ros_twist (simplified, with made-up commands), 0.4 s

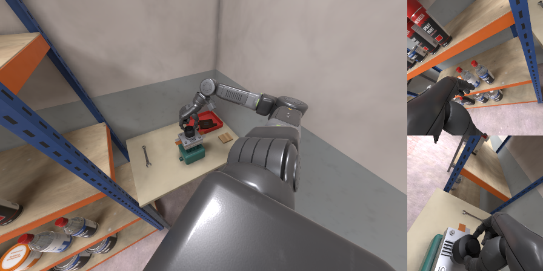R 353 -448 243, 1 1 -100, 70 71 1, 24, tips 15 20 124, 15 73 125, 7 44 74, -10 41 66, -21 39 59. L 329 198 143, 0 0 -100, -100 8 0, 96, tips 15 12 123, 21 -106 124, 4 -106 125, -13 -107 122, -28 -104 102. Base. Head -58 47. Camera 31 -70 717, 36 -57 -74, -85 -53 0

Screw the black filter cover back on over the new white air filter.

right_twist: {linear: {x: 0.002, y: 0.000, z: 0.006}, angular: {x: -0.03, y: 0.01, z: 0.22}}
right_gripper: {position: 0.002}
right_thumb: {thumb_x: 0.002, thumb_y: 0.050, thumb_z: -0.010}
right_index: {index_x: 0.005, index_y: -0.044, index_z: -0.013}
right_middle: {middle_x: 0.000, middle_y: 0.000, middle_z: -0.006}
right_ring: {ring_x: 0.000, ring_y: 0.000, ring_z: -0.007}
right_little: {little_x: -0.001, little_y: 0.000, little_z: -0.004}
left_twist: {linear: {x: 0.000, y: 0.000, z: 0.000}, angular: {x: 0.00, y: 0.00, z: 0.00}}
left_gripper: {position: 0.096}
left_thumb: {thumb_x: 0.000, thumb_y: 0.000, thumb_z: 0.000}
left_index: {index_x: 0.000, index_y: 0.000, index_z: 0.000}
left_middle: {middle_x: 0.000, middle_y: 0.000, middle_z: 0.000}
left_ring: {ring_x: 0.000, ring_y: 0.000, ring_z: 0.000}
left_little: {little_x: 0.000, little_y: 0.000, little_z: 0.000}
cmd_vel: {linear: {x: 0.000, y: 0.000}, angular: {z: 0.000}}
head: {pan: 0.00, tilt: 0.00}
